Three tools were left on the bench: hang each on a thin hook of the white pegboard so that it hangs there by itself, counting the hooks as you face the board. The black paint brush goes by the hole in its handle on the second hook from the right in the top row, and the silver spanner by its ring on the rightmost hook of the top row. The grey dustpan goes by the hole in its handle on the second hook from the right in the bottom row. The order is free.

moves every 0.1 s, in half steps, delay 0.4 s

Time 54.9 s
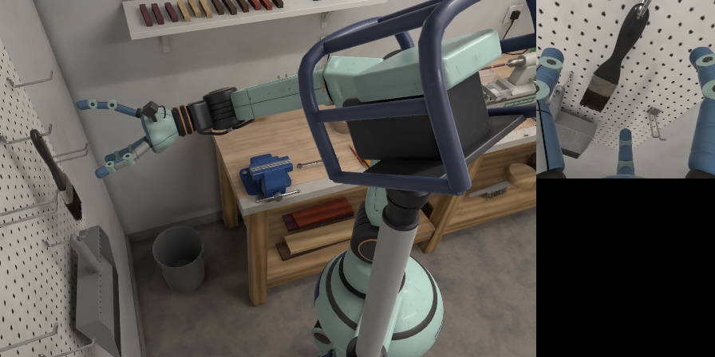C546 R419640400407510465465503594142t500420648i570540647m430540647e555604397

R533538562495508476500t500508499i491495499m510495499
R537546571493510472500t500506500i490494500m510494500
R540550576492512470500t500505500i490494500m510494500
R540552581493512468500t500506500i490494500m511494500
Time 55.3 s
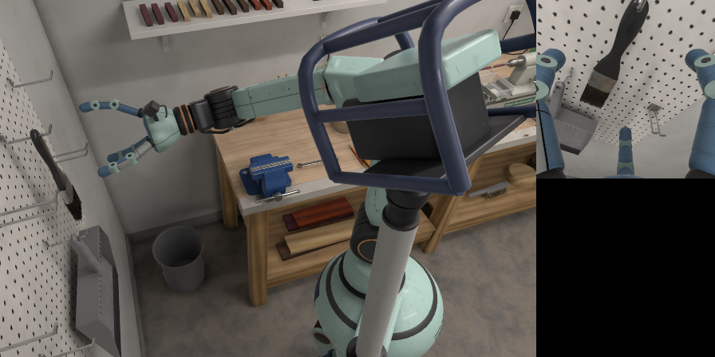C546 R420642402407513465466504594130t500426647i563536647m437536647e555604397

R541554583493512468500t500507500i490494500m511494500
R540554581493510468500t500508500i490494500m511494500
R540556581493510468500t500509500i490494497m510494495
R540554581495512467500t500509500i490494493m510494491
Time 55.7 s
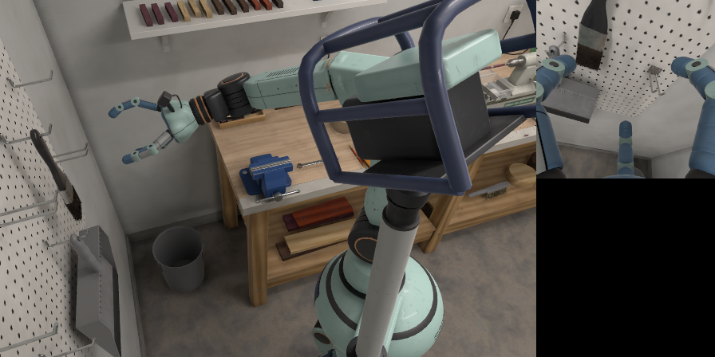C546 R428652417409529471474515595106t500435647i552530647m449530647e557604397

R541554583495512467500t500509500i489494488m511493487
R540554581493512468500t500509499i489494489m510494491
R539556583493512468500t500512493i490495493m509495495
R539556583493510468500t500512489i497498497m503498498
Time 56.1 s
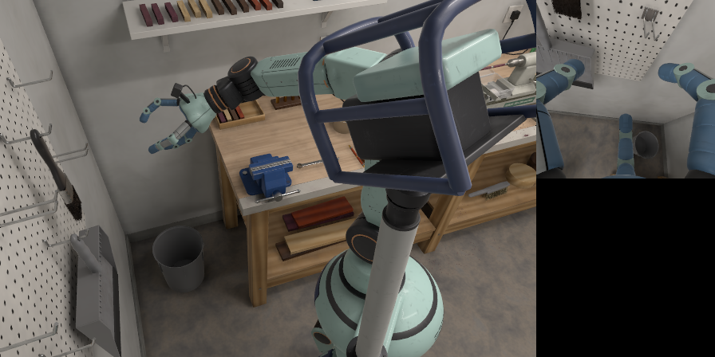C546 R437664435416549475486525596081t500445647i540523646m462522646e553604400

R540556581493510468500t500512488i496498499m504498499
R543556579496512469500t500511492i497498499
R549554576497512470500t500509496i497498500
R554552574496512473500t500503501i498499499m502499499
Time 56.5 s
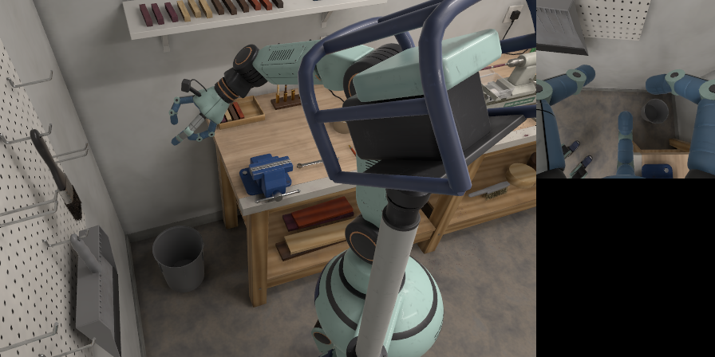C546 R446677453428566479501531595052t500457645i526515634m475515633e547606407

R559552571497510477500i492495496m509495496
R566552566500510478500t500498500i500499500m500500501
R571548559502510481500t500503498i501501501m498501501
R577546556503510483500
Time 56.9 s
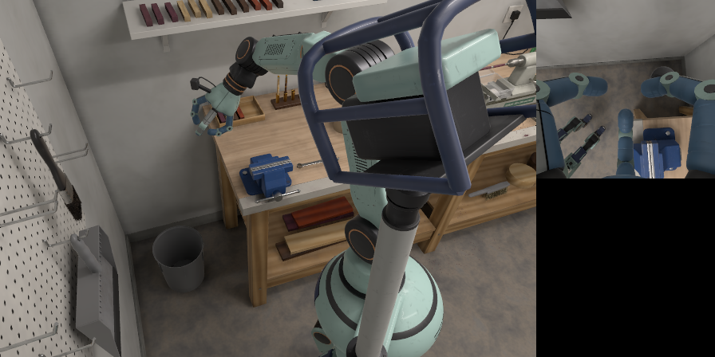C546 R457689471443580481516534593037t500472633i522513633m478513632e541610418

R580548554502510486500
R580548554502510486500
R579546552504510485500
R579546552504510485500
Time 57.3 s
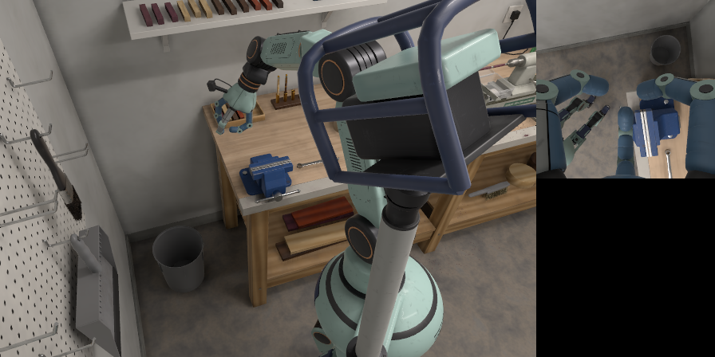C546 R471700485455588484529531591033t500472633i520511632m481511632e540613426

R581546552504510485500
R582546553503510483500
R580546554501508484500
R577546553502508486500
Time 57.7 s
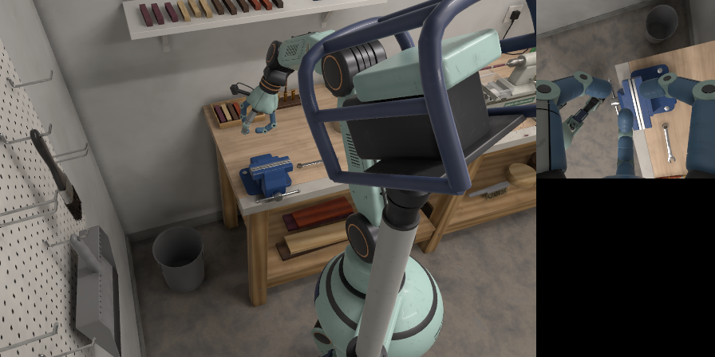C546 R489710497464592488538526588033t500475632i521513632m478512632e542615433

R579546552504510485500
R580546554504510485500
R580546554504510485500
R577548553504510485500
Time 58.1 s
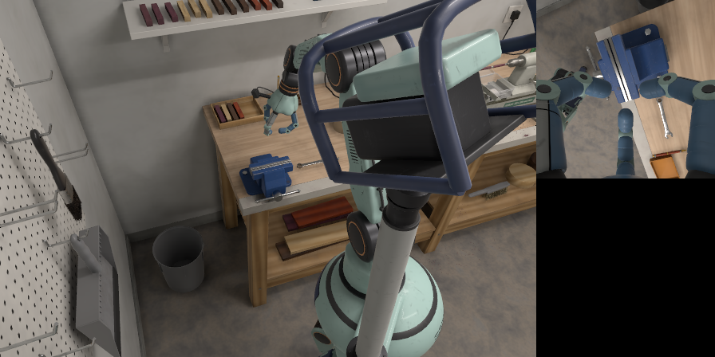C546 R507721509473596491547521586033t500475632i521513632m478512632e544619442

R576554550504510485500
R569564544502508486500
R559576538503508487500
R547588533504508489500
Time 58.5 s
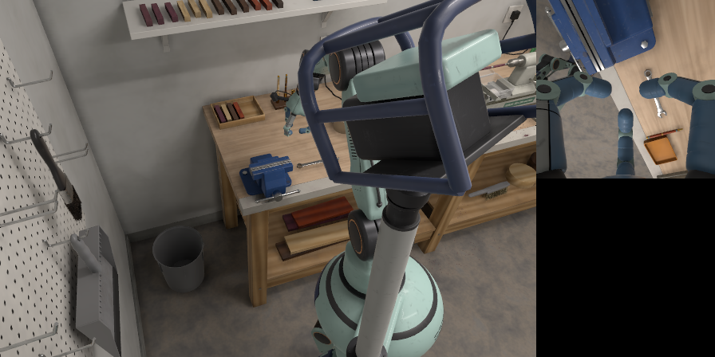C546 R524731521483598495555514582033t500475632i521513632m478512632e547625451

R533594522505506491500
R521594512505506491500
R512584505504504494500
R505568502503502496500
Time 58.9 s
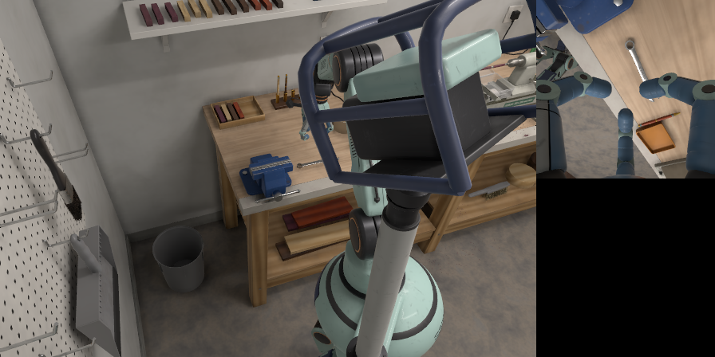C546 R540745531492600496561507579033t500475632i521513632m478512632e550634462

R504554500503502496500
R503538501
R500518500
hold
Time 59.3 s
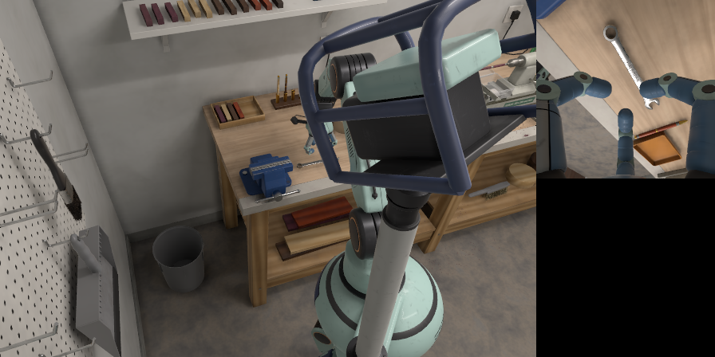C546 R545764535498600498565502576033t500475632i521513632m478512632e551645470

hold
hold
R511514504500502500500
R519528506
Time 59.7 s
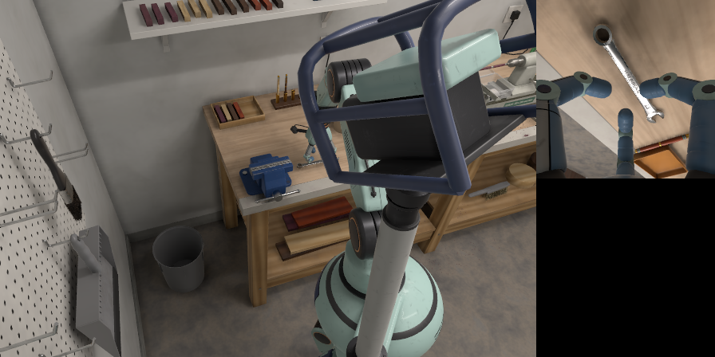C546 R546773535500600499566501576033t500475632i521513632m478512632e550650473

R516530505
R505524502502500499500
R500522500
R498518501
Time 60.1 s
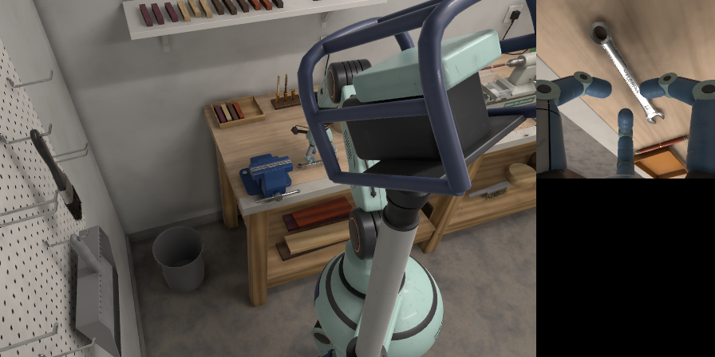C546 R547775535500600500566501575033t500475632i521513632m478512632e550651474

R500514500
R500510500
hold
hold
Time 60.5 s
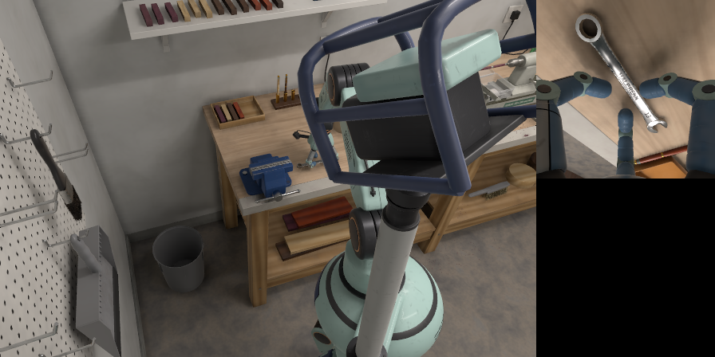C546 R549780536500600500566500575033t500475632i521513632m478512632e551655476

hold
hold
R500504500
R500506500
R500506500
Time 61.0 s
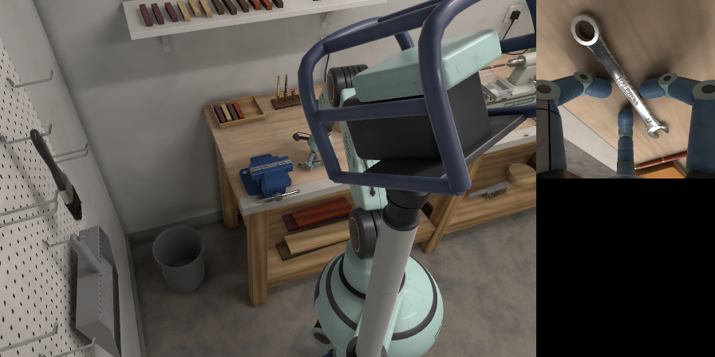C546 R549782536500600500566500575033t500475632i521513632m478512632e551656477

Rt500505500i496497500m504498500
R500502500
Rm504498500
R500504500t500503500i496498500m504498500
Rt500503500i496498500m504498500
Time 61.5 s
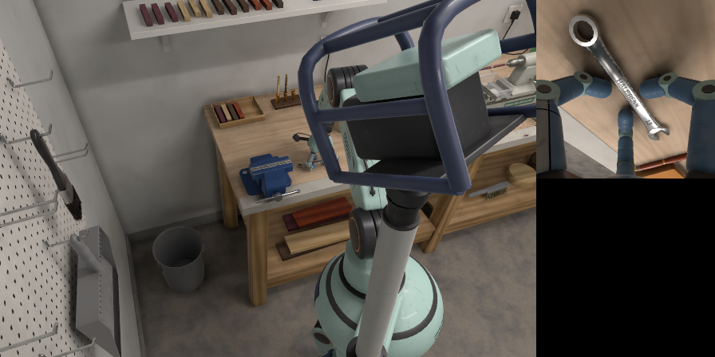C546 R549783536500600500566500575033t500475632i521513632m478512632e551657477

R500504500i496498500
Rt500503501i499499501m504498501
R500506500t500503500i501500500
Rt500504500m504498500
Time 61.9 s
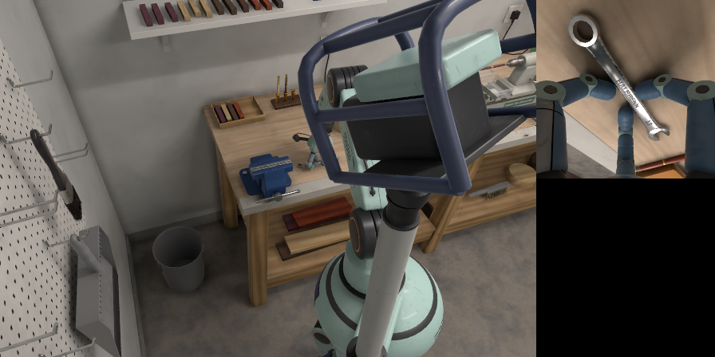C546 R549783536500600500566500575023t500480632i517510632m483510632e551657477

R500506500t500504500m504498500
Rt500504500m504498500
Rt500504500m504498500
Rt500504500m504498500
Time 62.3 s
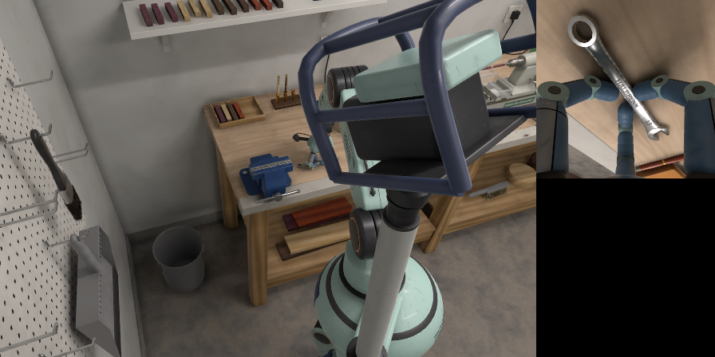C546 R549783536500600500566500575017t500484632i516509632m486508632e551657477

Rt500504500m504498500
Rt500504500m504498500
Rt500504500i499500500m500501500
Rt500504500
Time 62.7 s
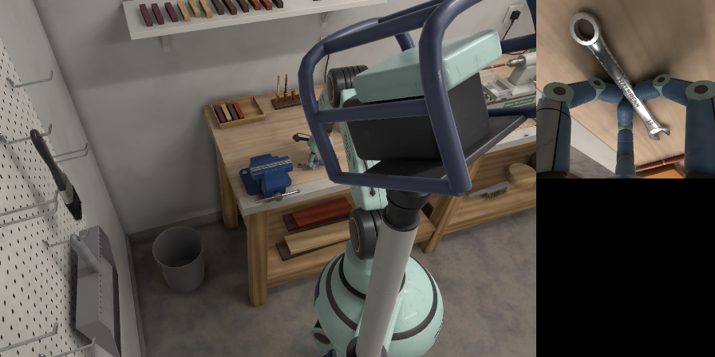C546 R549783536500600500566500575013t500488632i517509632m489506632e551657477

Rt500505500i499500500
Rt500500499i499499499m502500499
Rt500501498i496497498m505498498
R501504502t500502498i495496497m505497497
hold
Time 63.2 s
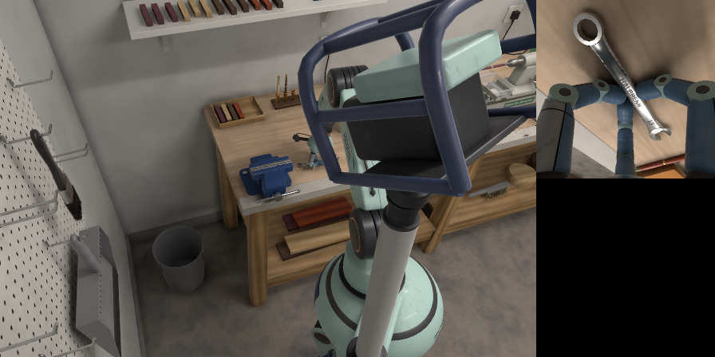C546 R549783536500600500566500575010t500492633i518511633m491505632e551657477

hold
R500496500
R500492500
R500486500
R500480500
R500474500
R500464500
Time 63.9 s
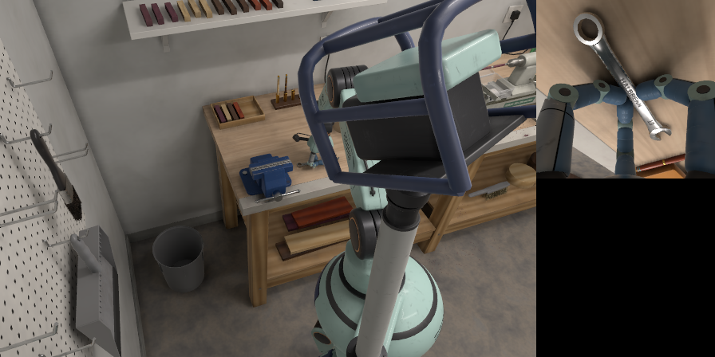C546 R549783536500600500566500575008t500492632i517510632m493503631e551657477

R500448500
R500438500
R500436500
R500444500
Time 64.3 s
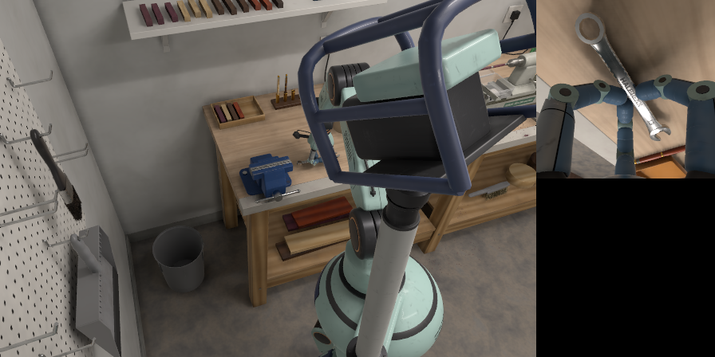C546 R549779536500600500566500575008t500493632i517510632m493504631e551654476

R500468500
hold
R500498500
hold
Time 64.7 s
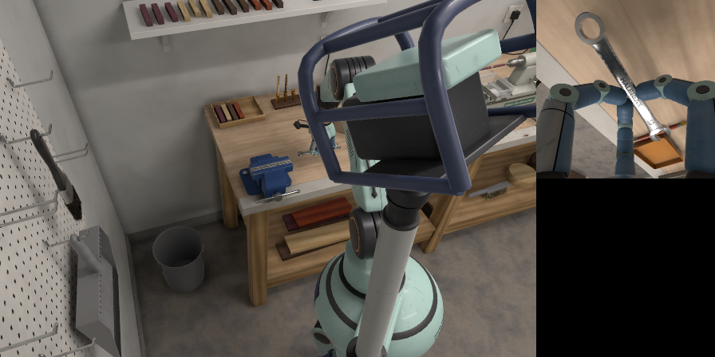C546 R549766536500600501566500575008t500493632i517510632m493504631e552646471

R497496499
R482480495499500503500
R465458488
R451440482498500505500
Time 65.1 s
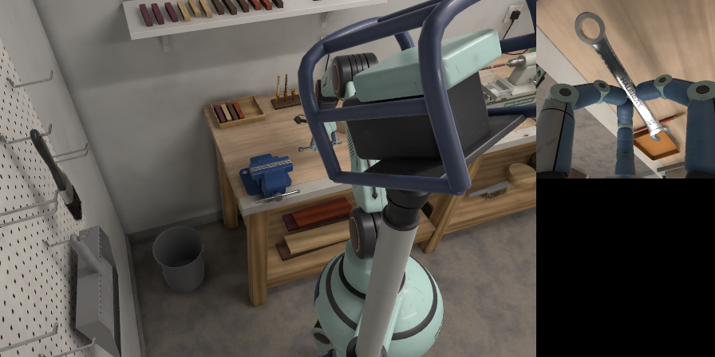C546 R549762536500600500566500575008t500493632i517510632m493504631e552644470

R445430478497500508500
R438424477497500508500
R435420476497500508500
R432416475497500508500
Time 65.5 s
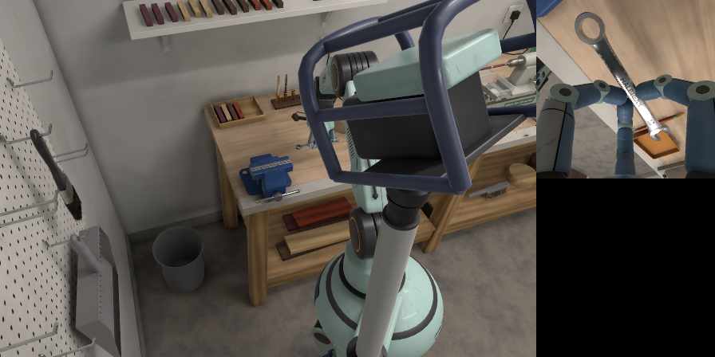C546 R545758535499600500566501575008t500493632i517510632m493504631e550641467

R432418475497500508500
R430418476497500508500
R433418477497500508500
R434418474497500508500
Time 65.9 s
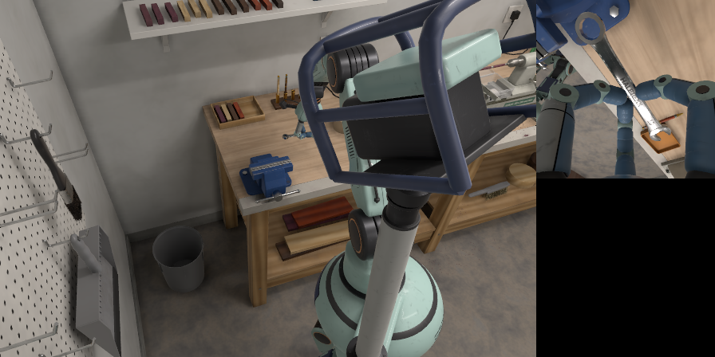C546 R531741529493600499566506575008t500493632i517510632m493504631e547632458

R433418473496500511500
R431420469496500511500
R434422466496500511500
R433424459496500511500
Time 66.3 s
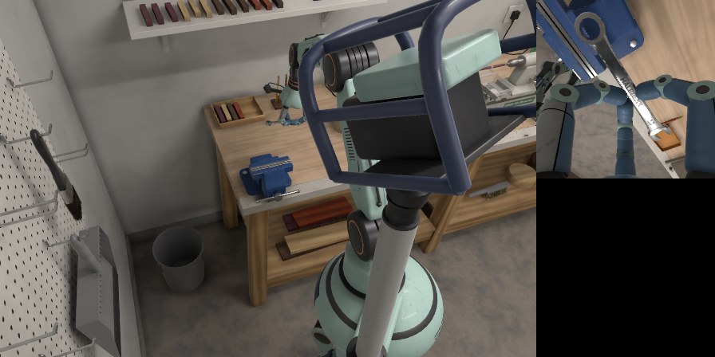C546 R517723524488599497566510575008t500493632i517510632m493504631e543625449

R433426455496500511500
R436428451497500513500
R437430449496500515500
R437432444495498513500
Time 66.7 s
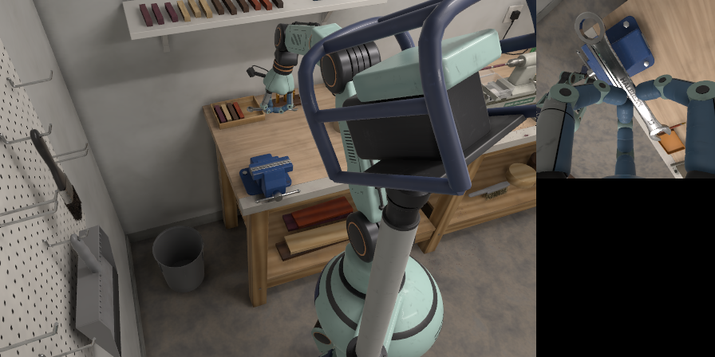C546 R502706517481598495565516575008t500493632i517510632m493504631e541620442

R437434444495498513500
R437434444496500515500
R437432444496500515500
R439432443495500513500
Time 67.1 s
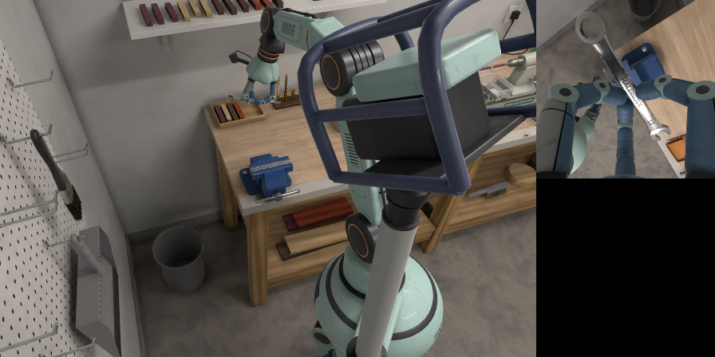C546 R488690506472596494563523574008t500493632i517510632m493504631e541616433

R436432442495500513500
R437432444496500515500
R436432442496498515500
R439432443495498513500
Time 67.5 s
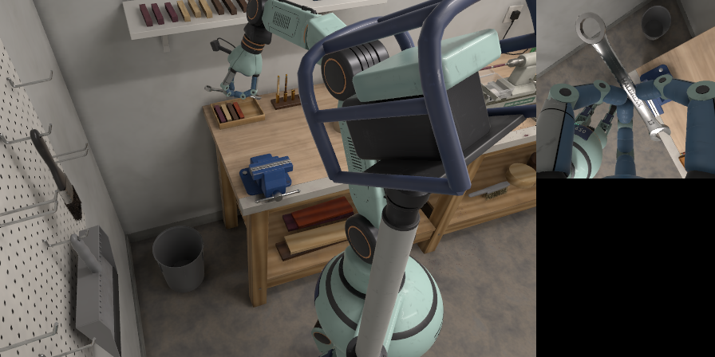C546 R474675494463592491560531574008t500493632i517510632m493504631e541612425

R437434444495500513500
R437434444496500515500
R436434442496500515500
R436432442495500513500
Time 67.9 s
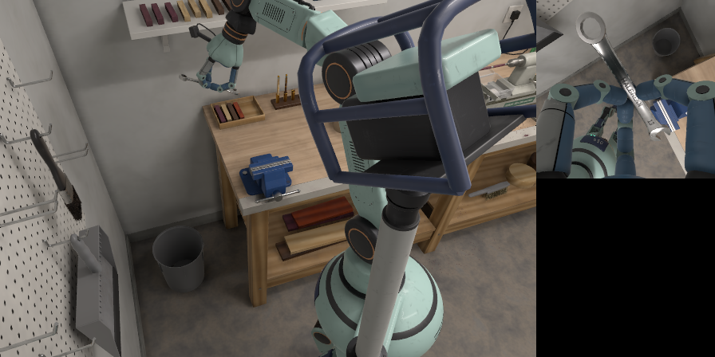C546 R460660481454588489556539573008t500493632i517510632m493504631e540610419

R436434442495498513500
R437438440496498515500
R437444435496500515500
R436452429497500513500
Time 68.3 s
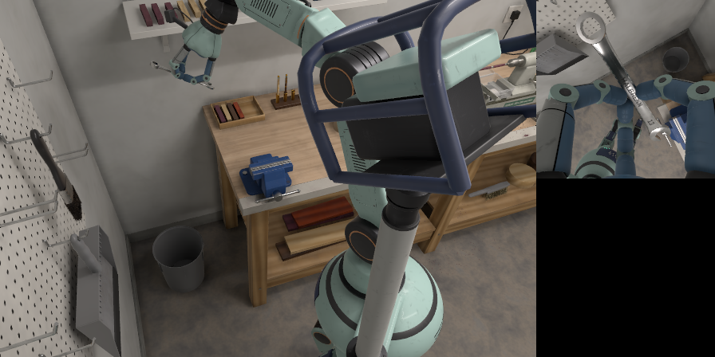C546 R446646469446583487552546572008t500493632i517511632m493504631e539610416

R435460423496500511500
R435466418496500511500
R437472422498500510500
R441480433499500507500
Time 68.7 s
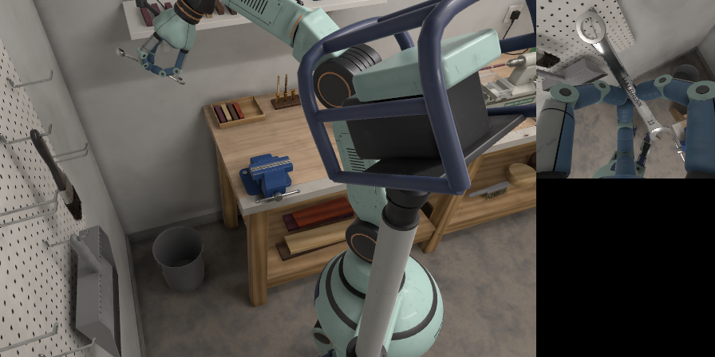C546 R432632455438577484547552571008t500493632i517511632m493504631e535610414

R441490449498500505500
R445498465
R456502479
R475502490
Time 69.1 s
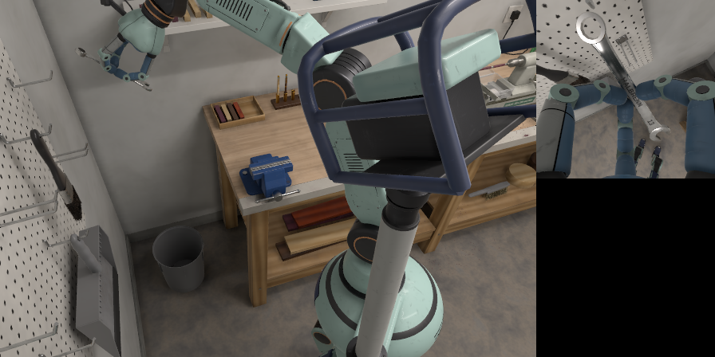C546 R417624438433572483543557570008t500493632i517511632m493504631e530612411

hold
hold
hold
R500508509
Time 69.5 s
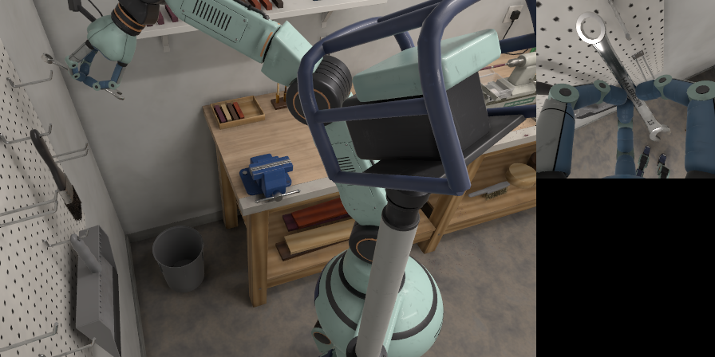C546 R406623429432571483542558570008t500493632i517511632m493504631e522615411

R501516515
R503520519
R502520517
R499518516
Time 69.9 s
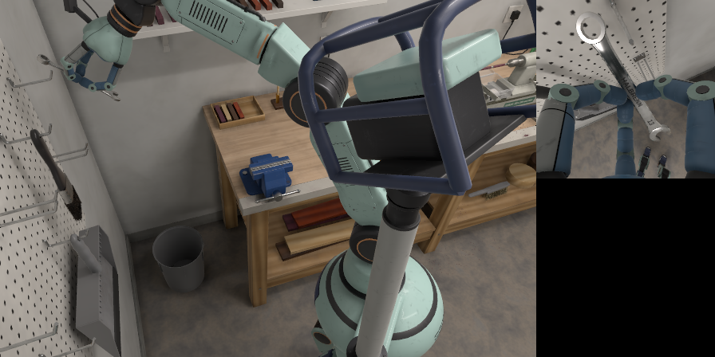C546 R405623429431570483542558570008t500493632i517511632m493504631e521616411

R499518516
R498516510
R498512501
R496512495
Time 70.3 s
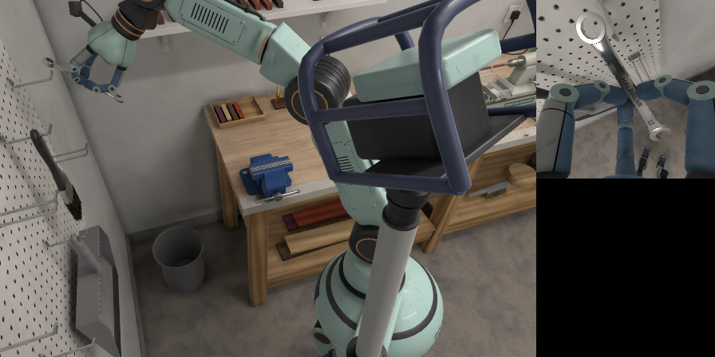C546 R405627433431570482542558569008t500493632i517511632m493504631e522615412

R494514496
R492516497
R490518498499500503500
R484526495495500513500
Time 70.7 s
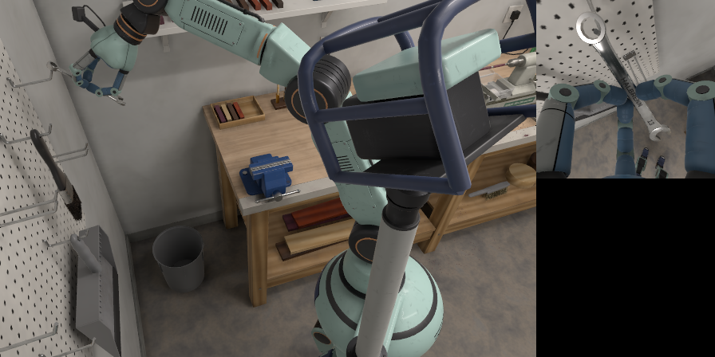C546 R405631435431570482542558570008t500493632i517511632m493504631e522615412

R479532493492500524500
R481526494489502532500
R482518495488502535500
R484512495490500534500
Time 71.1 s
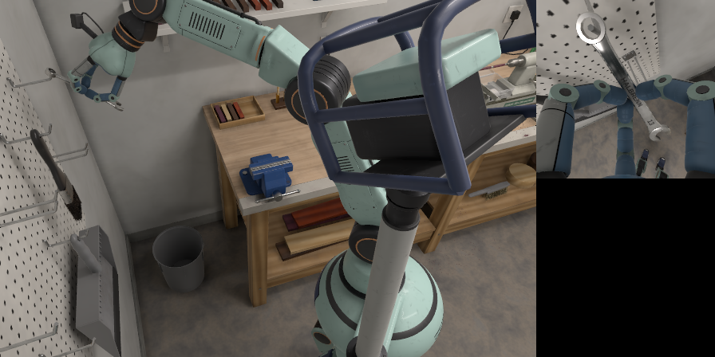C546 R403634434431570482541559569008t500493632i517511632m493504631e522615412

R482512495490500534500
R482512495487500533500
R479512494489500532500
R473510491489502532500
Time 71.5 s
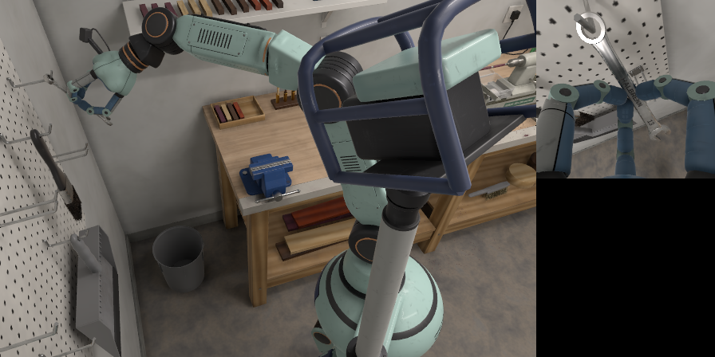C546 R398639432417552478528572564008t500493632i517511632m493504631e528612410

R465510488489502532500
R463508489491500527500
R463506489494500519500
R479502493496500511500
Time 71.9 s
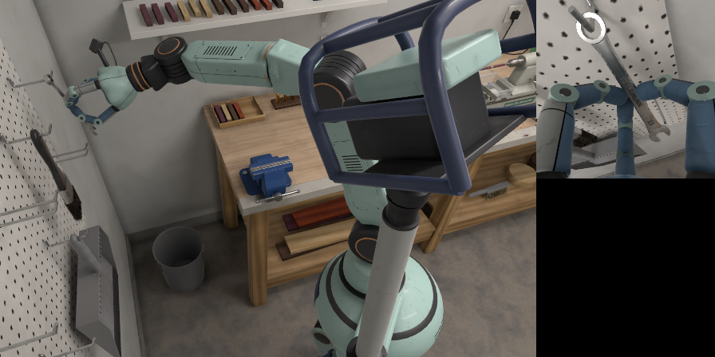C546 R393641430408528474508581558008t500493632i517511632m493504631e529612410

R494500496
hold
hold
hold
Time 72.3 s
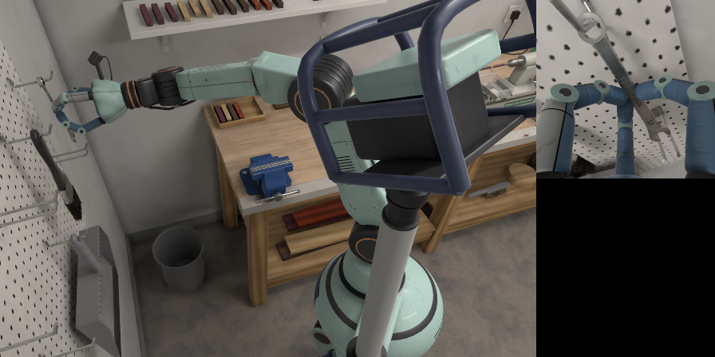C546 R386642428404508473493585552008t500493632i517511632m493504631e523615411

Rt500497500i498498499m499501500
Rt500487502i502501500m491506501
Rt500482502i506502500m485509501
Rt500485502i506503501m486509501
Rt500492500m491505501
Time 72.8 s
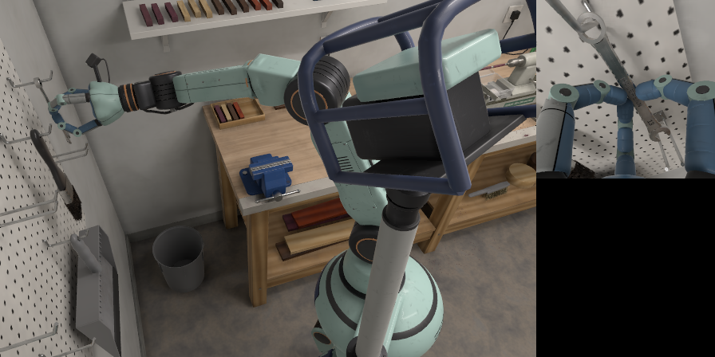C546 R385642428404506473491585552008t500493632i517511632m493504631e522616412

Rt500497499
hold
hold
hold
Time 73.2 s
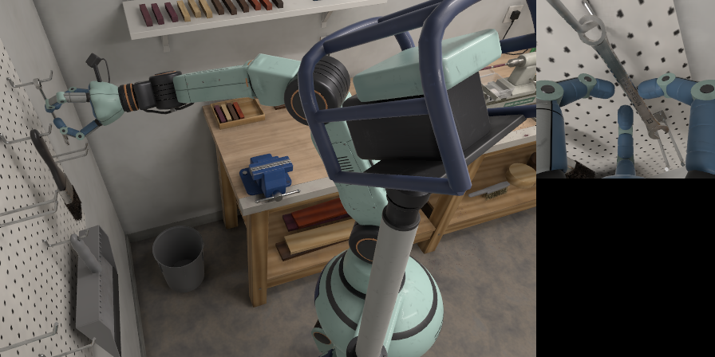C546 R385642428404506473491585552031t500476634i521512632m481511632e522616412

R501500502
R513500505
R529500510
R545498514
R554498518
R567500523
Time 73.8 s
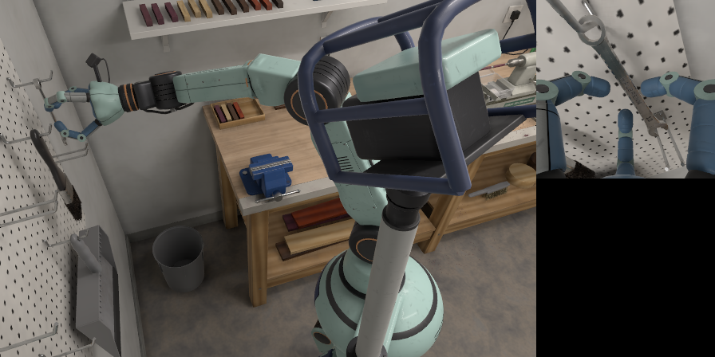C546 R385642428404506473491585552036t500474633i523513633m477513633e522616412

R573502526
R573500526
R565500524
R537500513
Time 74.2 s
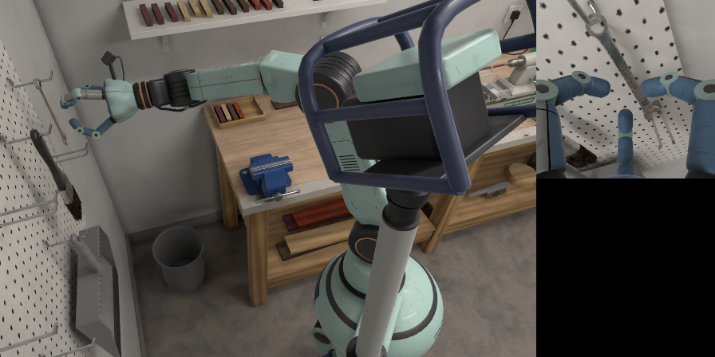C546 R394642431404506473491585552037t500474633i523513633m477513633e528613411

R513500503
hold
hold
hold
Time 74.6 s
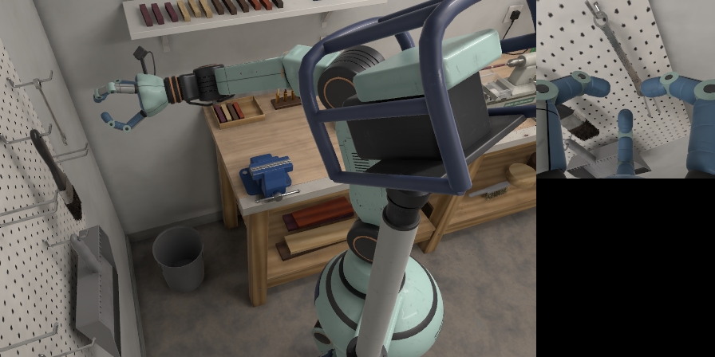C546 R409642436404506473491585552037t500474633i523513633m477513633e538609409

hold
hold
hold
hold
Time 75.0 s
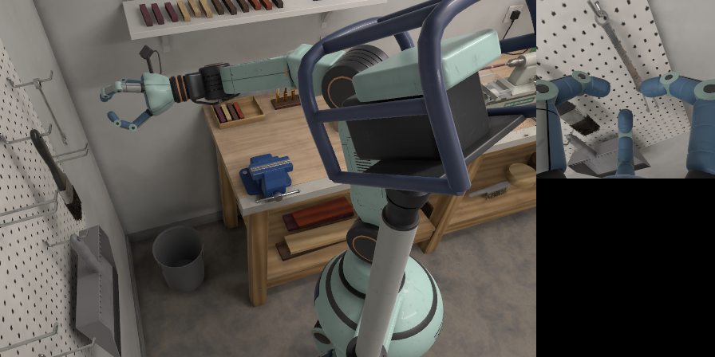C546 R411642436404506473491585552037t500474633i523513633m477513633e539608409

hold
hold
hold
hold
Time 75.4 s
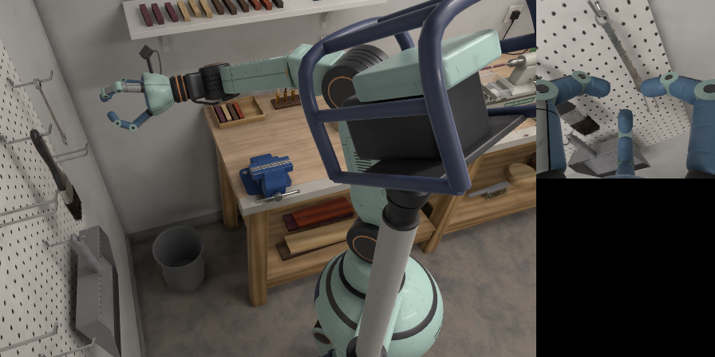C546 R411642436404506473491585552037t500474633i523513633m477513633e539608409

hold
hold
hold
hold
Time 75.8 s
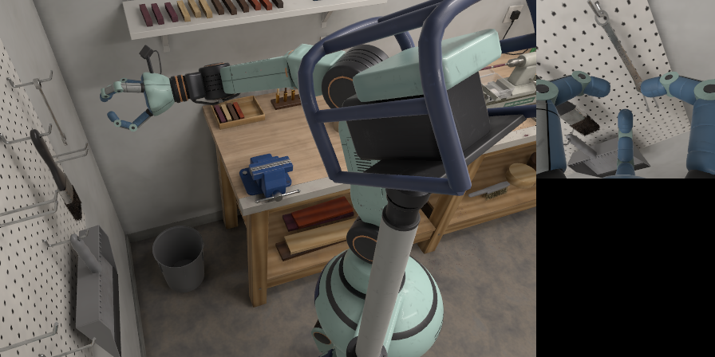C546 R411642436404506473491585552037t500474633i523513633m477513633e539608409

done
